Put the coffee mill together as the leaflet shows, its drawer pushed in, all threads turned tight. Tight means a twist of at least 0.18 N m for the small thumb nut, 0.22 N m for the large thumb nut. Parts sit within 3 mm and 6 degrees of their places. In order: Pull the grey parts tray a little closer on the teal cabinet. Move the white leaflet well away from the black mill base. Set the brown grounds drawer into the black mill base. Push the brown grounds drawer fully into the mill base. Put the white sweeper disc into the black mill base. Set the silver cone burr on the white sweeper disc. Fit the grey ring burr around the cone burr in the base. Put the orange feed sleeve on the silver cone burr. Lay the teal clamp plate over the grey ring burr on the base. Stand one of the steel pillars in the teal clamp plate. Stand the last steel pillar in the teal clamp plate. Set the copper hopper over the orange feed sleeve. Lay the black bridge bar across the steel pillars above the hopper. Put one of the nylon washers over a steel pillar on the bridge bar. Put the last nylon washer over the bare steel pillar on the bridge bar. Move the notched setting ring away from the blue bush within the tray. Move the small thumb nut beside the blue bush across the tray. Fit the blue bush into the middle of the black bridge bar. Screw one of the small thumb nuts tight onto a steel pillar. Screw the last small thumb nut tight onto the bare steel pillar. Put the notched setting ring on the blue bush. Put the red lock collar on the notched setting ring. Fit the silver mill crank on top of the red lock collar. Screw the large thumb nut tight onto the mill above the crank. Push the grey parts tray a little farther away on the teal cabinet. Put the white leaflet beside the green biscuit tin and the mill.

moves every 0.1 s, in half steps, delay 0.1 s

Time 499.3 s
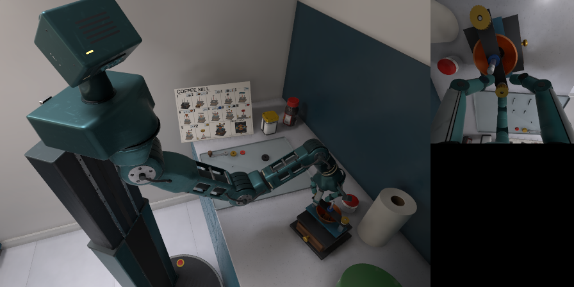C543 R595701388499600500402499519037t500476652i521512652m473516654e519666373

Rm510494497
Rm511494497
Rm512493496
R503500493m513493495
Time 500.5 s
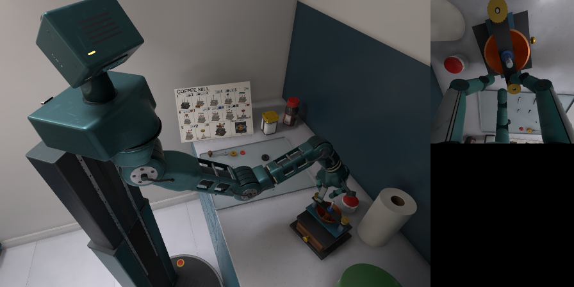C543 R599701391500600500402500520028t500475652i523513653m486508649e521663376

R480500524i496498499
R485500526i494496498
R493500526i492495497
R491500515i490494496
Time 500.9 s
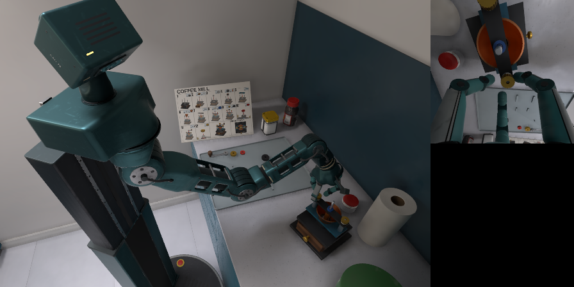C543 R595701394500600500402500520037t500475652i528516654m479512652e519665378

R474500500i489494496
R468500487i490494497
R482500483i498499500
R498500482i503502501
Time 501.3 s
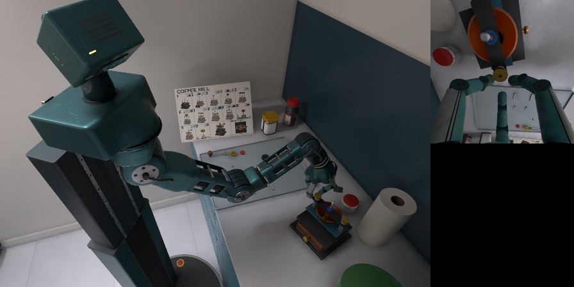C543 R590701395500600500402500520030t500474652i518510651m479512652e515669377

R502502473i504503502
R499500468t500503499
R492500468t500505499i502501501
R486502474t500507498
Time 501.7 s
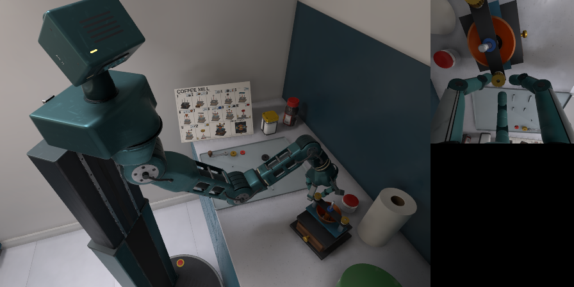C543 R591701392500600500402500519035t500470654i520512652m479512652e515669375

R482500486t500508498
R488500489t500508498
R512500481t500507498
R527500479
